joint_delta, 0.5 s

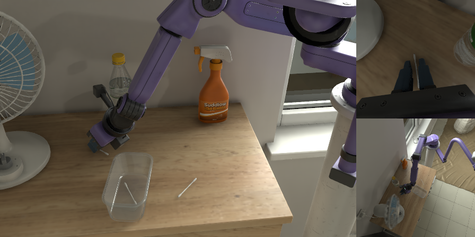R joints 1 -56 68 83 -82 32 -51, 520 354 18, 63 -1 -78, -1 -100 0, 17. Camera -112 820 624, 51 -64 -57, -78 -62 0

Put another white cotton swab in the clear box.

R509496477521488477480483
